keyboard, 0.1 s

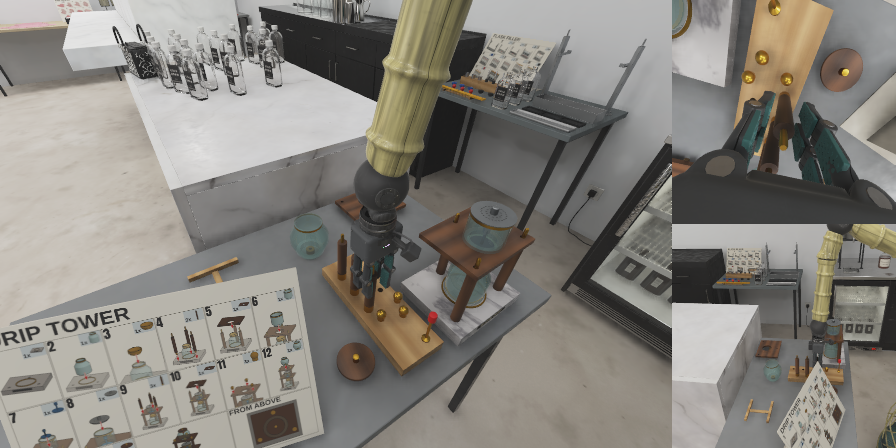R 71 493 419, 1 100 1, -83 1 -56, 34. Camera 1382, 0 64 77, 100 0 0

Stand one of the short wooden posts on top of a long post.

> x34
